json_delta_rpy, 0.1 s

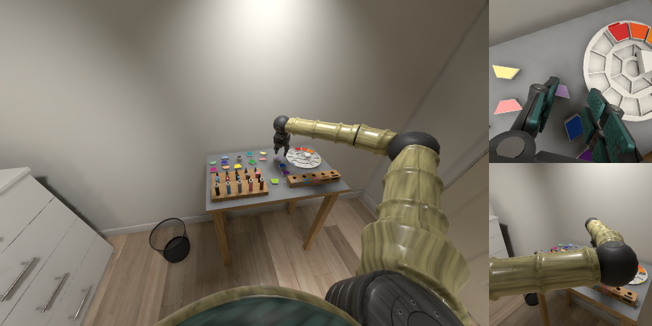R 786 -625 88, 22 -30 -93, -82 -58 -1, 44. Camera 129 -62 667, 71 -33 -63, -43 -90 -1

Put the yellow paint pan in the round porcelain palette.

{"arm": {"position": {"x": 6.8, "y": 28.7, "z": 0.2}, "rotation": {"roll": -0.2, "pitch": 0.1, "yaw": -4.5}}}
